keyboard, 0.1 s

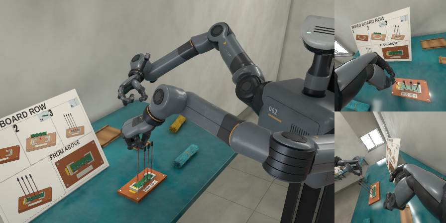R -89 575 1299, 44 49 -75, -88 7 -47, 19, tips 17 22 108, 26 71 109, 6 44 74, -13 40 67. L -59 583 994, 11 95 28, 99 -10 -3, 0, tips 16 -38 122, 24 -52 124, 6 -45 63, -14 -43 56. Camera 764, 2 42 91, 100 -5 0

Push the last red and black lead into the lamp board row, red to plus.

R> x1 L> f1 w1
